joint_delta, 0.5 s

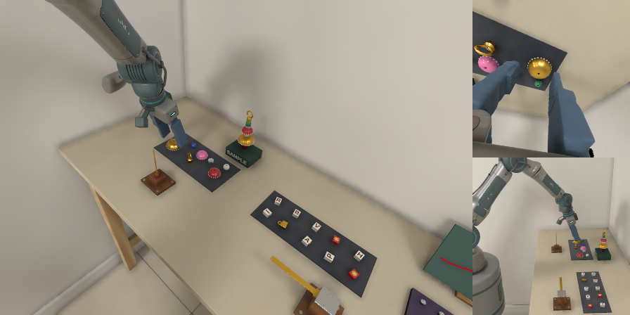R joints -24 38 97 -6 27 32, 625 258 45, 29 8 -95, 4 99 10, 54. Torso joints 81. Camera 192 -191 503, 67 32 -66, 51 -86 10

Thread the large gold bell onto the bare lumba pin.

R505532486499482497497
